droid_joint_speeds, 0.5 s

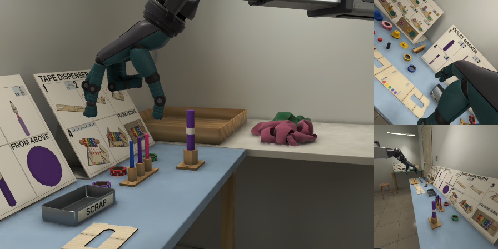R joints -26 93 98 -19 -60 33, 683 261 1032, 0 0 -100, 100 -5 0, 89, tips 15 -5 122, 24 99 121, 6 100 123, -9 31 78, -19 33 71. Torso joints 707. Base. Camera 516 857 1117, 12 -98 -17, -99 -12 -1

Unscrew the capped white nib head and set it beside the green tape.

[0.30, 0.01, -0.090, 0.00, -0.01, -0.02, 0.27, 0.000, 0.018, 0.000, 0.000, -0.017, 0.003, 0.000, -0.015, 0.000, 0.001, -0.001, -0.002, 0.000, 0.000, 0.000, 0.000, 0.000, 0.000, 0.000]
